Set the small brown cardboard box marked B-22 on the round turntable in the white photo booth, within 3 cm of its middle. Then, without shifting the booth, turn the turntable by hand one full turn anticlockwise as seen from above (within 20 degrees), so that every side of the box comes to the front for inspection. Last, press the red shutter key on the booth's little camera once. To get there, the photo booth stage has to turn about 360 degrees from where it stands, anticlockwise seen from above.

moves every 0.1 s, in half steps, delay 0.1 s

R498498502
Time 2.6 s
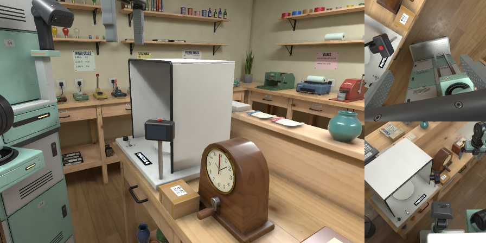C516 R471493378500600500475500403110e386437373

R500502502500498498500
R502510502
R504518504498492494500
R506526506498488490500
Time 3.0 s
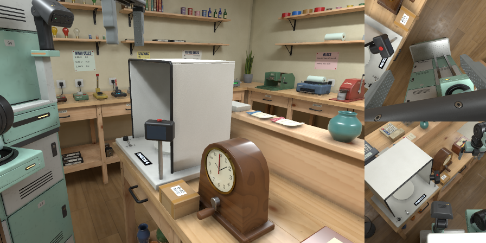C516 R472494378501600500476500403110e386437373

R506534508496482486500
R510540508496478482500
R510538508499474478500
R512536508499472478500
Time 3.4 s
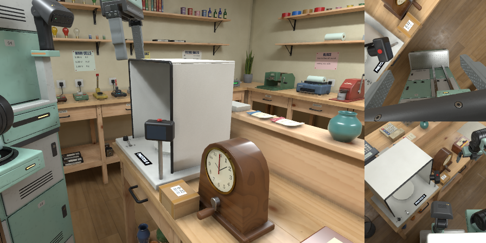C516 R474502379512599499490500400110e383437373

R512536508501472478500
R512536508501472476500
R510534508503472476500
R508532510503472476500
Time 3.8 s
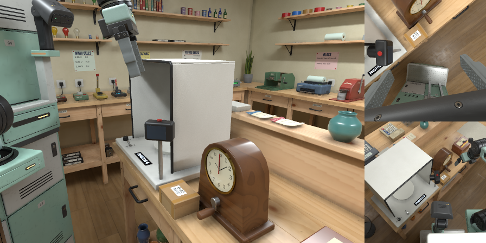C516 R477510381528596503511500401110e377437372

R510534512505472478500
R510536514507472478500
R510538514509472478500
R510538512509474480500
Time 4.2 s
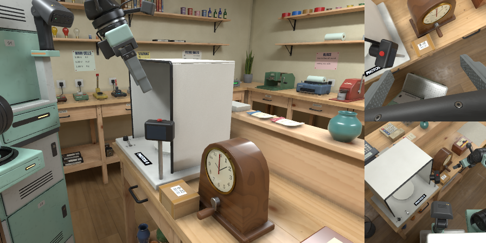C516 R479517383542590514531500405110e374438371

R508536510506476482500
R508534510506480484500
R506526510504486488500
R504520506502492494500
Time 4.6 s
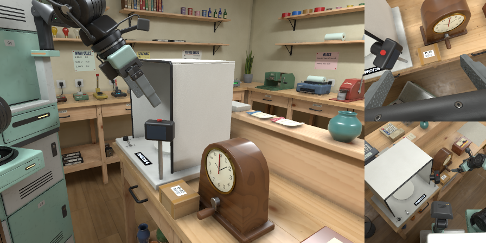C516 R481525385549583526546500411110e375438368

R500510504502496498500
R500504502
hold
hold
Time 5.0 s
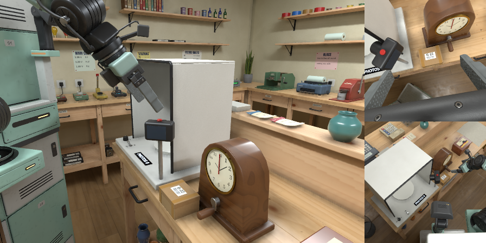C516 R481527386550582528548500412110e377437368

hold
R498498502
hold
R498504502e498506498
R498516502e498518498
R500528502e498530500
R500536500e500540500
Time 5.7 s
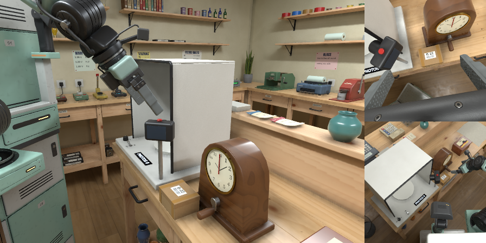C516 R481530386550582528548500412110e377439368

R500546500e502542500
R498556502e506544500
R498554502e504544500
R498546502e500544500
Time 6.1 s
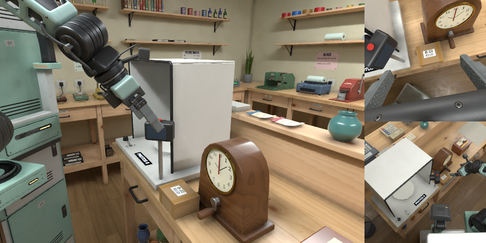C516 R481540386550582528548500412110e378448368

R500540500e498544500
R500540500e498544500
R500544502e500544500
R498544502e500544500
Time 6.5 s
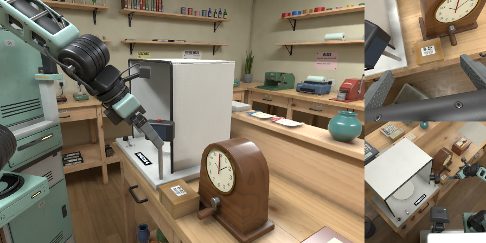C516 R481548386550582528548500412110e378457368

R498544502e498544500
R498542500e498544500
R500542502e500544500
R500540502e498544500
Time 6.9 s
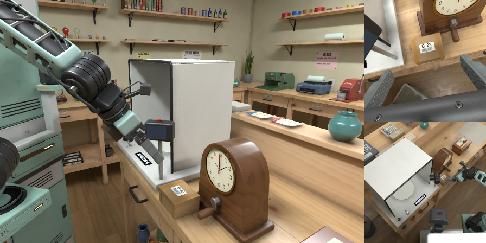C516 R481559386550582528548500412110e378466368

R500542502e498544500
R498542500e498544500
R498542500e500542500
R498540502e498542500
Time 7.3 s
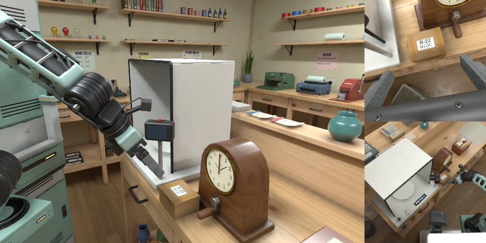C516 R481567386550582528548500412110e378476368

R500540502e498542500
R500534502e494544500
R500526500e492538500
R498514500e494522500
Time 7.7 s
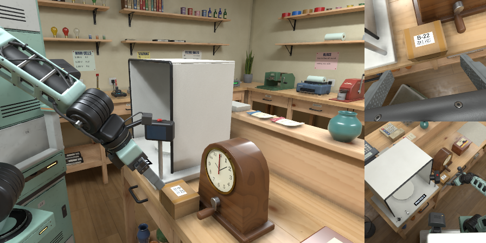C516 R481576386550582528548500412110e378485368

hold
hold
R500500502
hold
